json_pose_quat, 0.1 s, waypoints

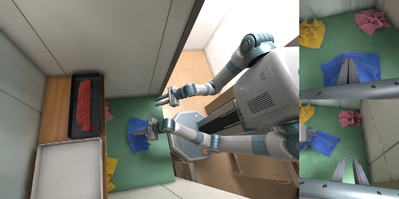R 513 -156 912, 66 -5 -75, -8 -100 0, 26. L 671 30 860, 67 -5 -74, -8 -100 0, 2. Base. Camera 723 210 1850, -16 -38 -91, -98 14 12
{"right": {"position": [0.513, -0.156, 0.912], "rotation": [0.014, 0.934, -0.040, 0.355], "gripper": 0.026}, "left": {"position": [0.671, 0.030, 0.860], "rotation": [0.014, 0.933, -0.039, 0.357], "gripper": 0.002}, "base": [0.000, 0.000, 0.000]}

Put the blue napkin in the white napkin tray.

{"right": {"position": [0.513, -0.156, 0.911], "rotation": [0.014, 0.934, -0.039, 0.355]}, "left": {"position": [0.671, 0.030, 0.884], "rotation": [0.014, 0.934, -0.034, 0.355]}, "base": [-0.001, 0.001, 0.001]}
